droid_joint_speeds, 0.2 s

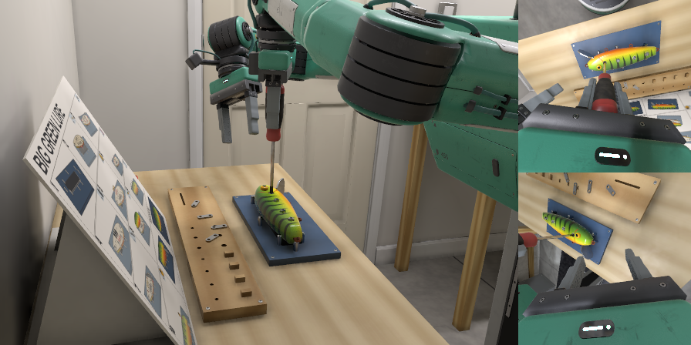R joints 75 64 -64 116 -73 81 -159, 513 -240 111, 0 49 -87, 50 -75 -43, 70. L joints 99 6 -80 96 100 -99 -112, 486 -100 174, 0 0 -100, 39 92 0, 29. Torso joints 569. Base. Camera 747 725 387, -26 -90 -34, -96 27 3

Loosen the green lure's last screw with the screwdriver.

[-0.01, 0.00, 0.00, 0.00, -0.01, -0.01, -0.01, 0.37, 0.08, 0.02, -0.12, 0.02, 0.05, 0.13, 1.40, 0.83, 0.005, 0.000, 0.000, 0.00]
